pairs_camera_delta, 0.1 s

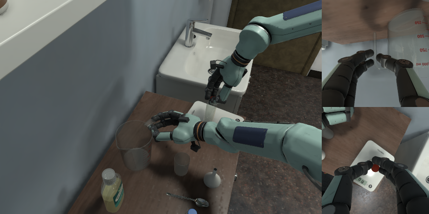R 190 -38 930, -33 62 72, -2 -76 65, 6, tips 0 -18 176, 15 0 175, -15 20 178. L -18 64 878, -75 -4 66, -56 58 -59, 4, tips 0 13 177, 15 -13 178, -15 -14 178. Camera 774, 1 -71 -71

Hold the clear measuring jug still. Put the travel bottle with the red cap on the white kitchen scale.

R: position x=-2 y=+3 z=-2 rotation rx=+1.5 ry=+0.4 rz=-0.3 grip=-6 thumb thumb_x=+0 thumb_y=+6 thumb_z=-2 index index_x=+0 index_y=+0 index_z=+0 middle middle_x=+0 middle_y=-8 middle_z=-3 | L: position x=+0 y=+0 z=+0 grip=-4 thumb thumb_x=+0 thumb_y=-10 thumb_z=-4 index index_x=+0 index_y=+7 index_z=-3 middle middle_x=+0 middle_y=+9 middle_z=-4
